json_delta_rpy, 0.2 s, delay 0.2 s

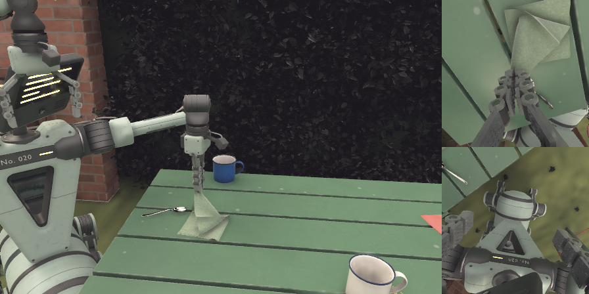R 332 29 342, 0 0 -100, 0 -100 0, 116. L 406 385 99, 1 -1 -100, 57 -82 1, 1. Camera 1118 -103 553, -73 58 -36, 62 78 1

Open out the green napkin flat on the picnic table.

{"left": {"position": {"x": -16.3, "y": 24.1, "z": -15.1}, "rotation": {"roll": -0.1, "pitch": 0.2, "yaw": -12.4}, "grip": 0.00}}
